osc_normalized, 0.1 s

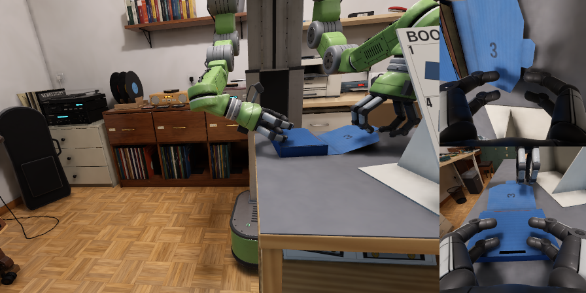R 475 40 50, -15 90 -41, 99 16 0, 47, tips 18 -31 131, 18 31 131, -18 31 130, -18 -31 130. L 486 252 40, 3 -23 -97, -17 96 -24, 35, tips 18 23 129, 18 -28 130, -18 -28 130, -18 28 130. Base. Camera 1113 1 229, -92 -23 -33, -22 97 -7

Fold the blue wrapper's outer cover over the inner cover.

[0.000, 0.000, 0.000, 0.000, 0.000, 0.000, 0.27, 0.000, 0.000, 0.000, 0.000, 0.000, 0.000, 0.000, 0.000, 0.000, 0.000, 0.000, 0.000, -0.001, -0.013, -0.062, -0.015, -0.001, 0.012, 0.38, 0.000, 0.000, 0.000, 0.000, 0.000, 0.000, 0.000, 0.000, 0.000, 0.000, 0.000, 0.000, 0.000, 0.000, 0.000]
